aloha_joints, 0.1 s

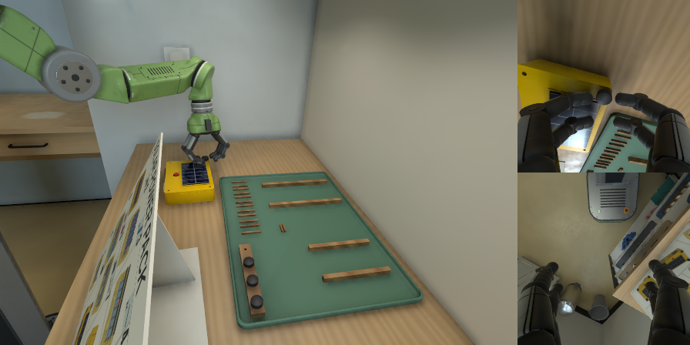R joints -20 -44 89 73 105 165 34, 377 -91 1057, 0 0 -100, 0 100 0, 126, tips 18 -74 147, 18 74 147, -18 74 147, -18 -74 147. L joints 89 7 26 58 150 116 -55, 128 633 845, 15 -5 -99, 31 95 0, 28, tips 19 22 130, 18 -22 131, -18 -21 131, -18 22 131. Torso joints 825. Base. Camera 743 175 1237, -58 65 -49, 73 68 5
[1.549, 0.121, 0.457, 1.017, 2.623, 2.018, -0.962, 0.22, 0.019, 0.022, 0.130, 0.018, -0.022, 0.131, -0.018, -0.021, 0.131, -0.018, 0.022, 0.131, -0.341, -0.761, 1.551, 1.274, 1.831, 2.877, 0.601, 1.00, 0.018, -0.074, 0.147, 0.018, 0.074, 0.147, -0.018, 0.074, 0.147, -0.018, -0.074, 0.147, 0.825, 0.000, 0.000, 0.000]

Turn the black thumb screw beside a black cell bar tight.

[1.549, 0.122, 0.454, 1.015, 2.626, 2.011, -0.963, 0.22, 0.019, 0.022, 0.130, 0.018, -0.021, 0.131, -0.018, -0.021, 0.131, -0.018, 0.021, 0.130, -0.341, -0.761, 1.551, 1.274, 1.831, 2.877, 0.601, 1.00, 0.018, -0.074, 0.147, 0.018, 0.074, 0.147, -0.018, 0.074, 0.147, -0.018, -0.074, 0.147, 0.825, 0.000, 0.000, 0.000]
